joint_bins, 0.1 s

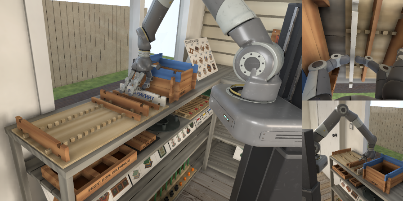R joints 44 39 -14 101 3 50 -131, 386 -445 60, 2 3 -100, 64 77 4, 12, tips 0 -19 158, 30 124 157, 0 16 160, -30 122 159. Torso joints 790. Base. Camera 434 618 448, -9 -92 -39, -100 7 6

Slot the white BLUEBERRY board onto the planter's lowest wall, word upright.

128 128 128 128 128 128 128 10 128 132 127 128 128 128 128 124 128 128 127 129 128 128 128 128
